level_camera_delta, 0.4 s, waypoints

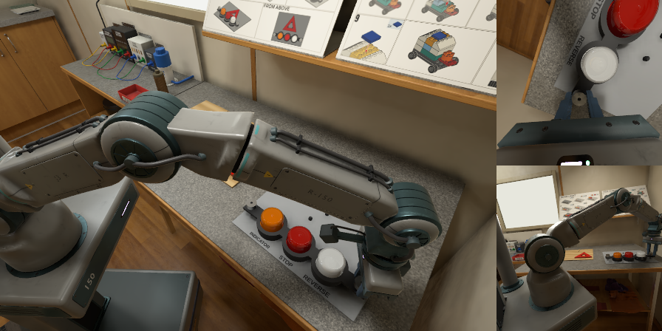R 195 523 212, -1 100 0, 18 0 98, 26. Base. Camera 1355, -3 68 73, 100 5 0

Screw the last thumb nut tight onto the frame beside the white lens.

R499499499499600500494 B500500500
